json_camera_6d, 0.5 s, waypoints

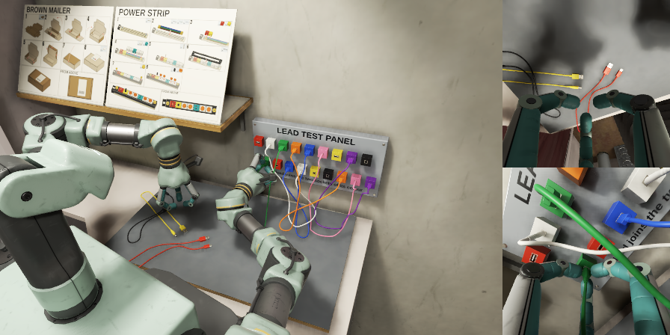R 42 -10 1128, 42 -52 74, 5 83 56, 15, tips 0 -16 131, 14 8 132, -12 8 131. L -215 112 1030, 6 83 56, 96 11 -27, 22, tips 0 20 133, 16 -9 132, -16 -10 133. Base. Camera 799, -6 -83 -56
{"right": {"position": [0.042, -0.010, 1.128], "rotation": [0.908, 0.191, -0.374, 0.055, 0.830, 0.555], "gripper": 0.015, "thumb": [0.000, -0.016, 0.131], "index": [0.014, 0.008, 0.132], "middle": [-0.012, 0.008, 0.131]}, "left": {"position": [-0.215, 0.112, 1.030], "rotation": [0.285, -0.549, 0.786, 0.957, 0.114, -0.267], "gripper": 0.022, "thumb": [0.000, 0.020, 0.133], "index": [0.016, -0.009, 0.132], "middle": [-0.016, -0.010, 0.133]}, "base": [0.000, 0.000, 0.000]}

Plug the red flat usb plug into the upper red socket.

{"right": {"position": [0.015, 0.007, 1.080], "rotation": [0.907, 0.191, -0.374, 0.055, 0.829, 0.556], "gripper": 0.022, "thumb": [0.000, -0.019, 0.133], "index": [0.017, 0.010, 0.132], "middle": [-0.017, 0.009, 0.132]}, "left": {"position": [-0.215, 0.112, 1.029], "rotation": [0.285, -0.550, 0.785, 0.957, 0.114, -0.267], "gripper": 0.023, "thumb": [0.000, 0.020, 0.133], "index": [0.016, -0.009, 0.132], "middle": [-0.016, -0.010, 0.133]}, "base": [0.000, 0.000, 0.000]}
